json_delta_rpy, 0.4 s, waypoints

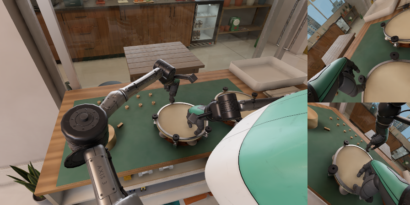R 504 -28 71, 0 1 -100, 99 16 0, 12, tips 15 27 123, 16 66 124, 7 43 73, -9 41 65, -21 39 58. L 688 -1 95, 0 0 -100, -83 55 0, 21, tips 16 -23 124, 15 -74 126, 7 -44 72, -10 -40 65, -22 -39 57. Base. Camera 112 214 569, 75 -16 -64, -22 -98 -1

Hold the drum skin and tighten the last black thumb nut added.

{"right": {"position": {"x": 0.2, "y": -1.8, "z": -15.5}, "rotation": {"roll": -0.5, "pitch": 0.5, "yaw": -0.1}, "grip": 0.21, "thumb": {"thumb_x": 0.7, "thumb_y": -4.3, "thumb_z": 2.2}, "index": {"index_x": -0.5, "index_y": 4.4, "index_z": 1.4}, "middle": {"middle_x": 0.0, "middle_y": 0.1, "middle_z": -0.7}, "ring": {"ring_x": 0.0, "ring_y": 0.0, "ring_z": 0.2}, "little": {"little_x": -0.6, "little_y": -0.2, "little_z": -0.7}}, "left": {"position": {"x": 6.5, "y": 1.5, "z": -0.7}, "rotation": {"roll": -0.1, "pitch": -0.2, "yaw": 48.3}, "grip": 0.20, "thumb": {"thumb_x": 0.1, "thumb_y": 0.3, "thumb_z": 0.0}, "index": {"index_x": 0.1, "index_y": 2.8, "index_z": -0.1}, "middle": {"middle_x": 0.0, "middle_y": -0.2, "middle_z": 1.0}, "ring": {"ring_x": 0.0, "ring_y": 0.1, "ring_z": 0.9}, "little": {"little_x": 0.2, "little_y": -0.3, "little_z": 1.1}}, "base": {"forward": -0.1, "left": -0.1, "turn_left": 0.0}}
